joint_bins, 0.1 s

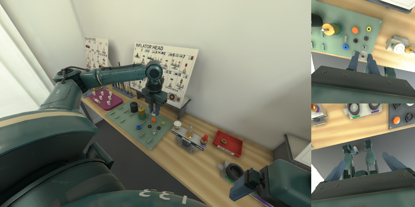R joints 98 33 -71 138 112 -100 108, 243 -99 215, 0 0 -100, 0 -100 0, 110. L joints 89 67 -82 116 92 -96 49, 402 296 146, 0 0 -100, 0 -100 0, 26. Torso joints 312. Base. Camera 98 53 488, 63 49 -60, 61 -79 0

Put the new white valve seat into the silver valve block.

128 128 128 128 128 128 128 255 129 115 130 126 129 127 139 32 128 128 128 128
